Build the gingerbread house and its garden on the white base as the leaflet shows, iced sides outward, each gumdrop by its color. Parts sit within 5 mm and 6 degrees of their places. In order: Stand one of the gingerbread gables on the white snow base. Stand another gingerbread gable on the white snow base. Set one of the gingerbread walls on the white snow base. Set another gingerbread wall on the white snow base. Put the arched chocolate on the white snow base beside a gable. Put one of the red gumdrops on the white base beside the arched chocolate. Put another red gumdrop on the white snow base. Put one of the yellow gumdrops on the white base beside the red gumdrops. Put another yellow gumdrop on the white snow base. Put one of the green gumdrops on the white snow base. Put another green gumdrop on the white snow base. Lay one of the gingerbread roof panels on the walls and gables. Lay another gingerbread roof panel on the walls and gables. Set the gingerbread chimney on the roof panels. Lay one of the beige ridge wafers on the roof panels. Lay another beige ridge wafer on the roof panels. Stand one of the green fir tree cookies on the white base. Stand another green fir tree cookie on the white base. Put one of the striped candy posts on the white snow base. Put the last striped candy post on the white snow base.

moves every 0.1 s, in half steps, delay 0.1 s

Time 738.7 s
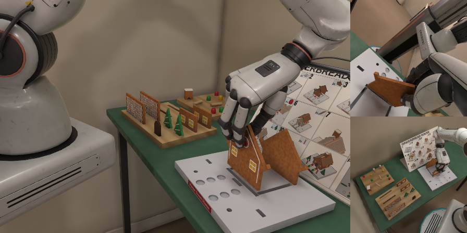C522 R542570390488596524408498461003t521554676i534578678m509578678r486561580l469560572e491454379

hold
hold
hold
R497498501
R495498502
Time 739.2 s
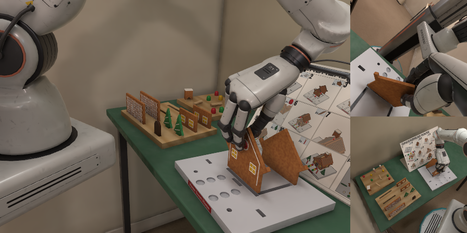C522 R542571390488596523408498461003t521554676i534578678m509578678r486561580l469560572e491454379

hold
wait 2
R498500499
R496504499
R495508496
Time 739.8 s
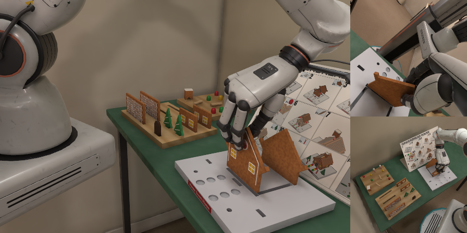C522 R542571390488596523408498461003t521554676i534578678m509578678r486561580l469560572e491454379

R497508497
R498508499
R498508499
R498508499
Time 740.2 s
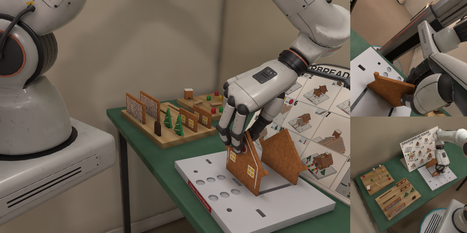C522 R541573389488597523408498461003t521554676i534578678m509578678r486561580l469560572e491455379

R498508499
R497508501t502518494i497489496
R497508501
R498506499
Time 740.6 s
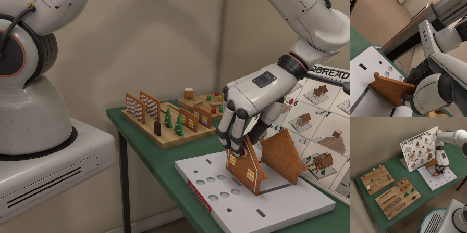C522 R541576390488597523408498461003t521554676i533578678m509578678r486561580l469560572e492456379

R498502499
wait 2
Rt501509497i499495498m500496498
Rt499500500i500499500m500499500
Rt500499500i500501500m500501500
Rt500499500i500502500m500502500
Rt500499500i500503500m500503500
